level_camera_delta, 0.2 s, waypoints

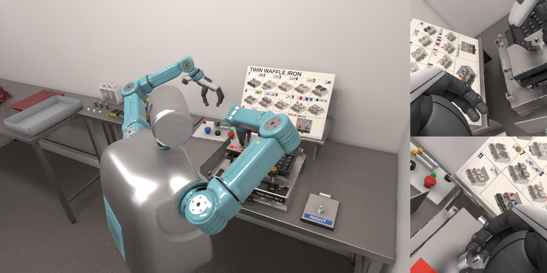R 112 719 1060, 2 100 4, 47 -5 88, 19, tips 17 31 124, 25 65 125, 6 63 126. L -18 617 1255, 0 100 0, -99 0 12, 36, tips 15 -21 124, 23 -72 125, 6 -72 125. Base. Camera 909, -5 54 84, 100 9 0

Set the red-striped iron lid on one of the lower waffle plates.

R500497499502495502485t502532487i497484495m500484492 L500500499500500500499t500500500i500499500m500500500 B500500500
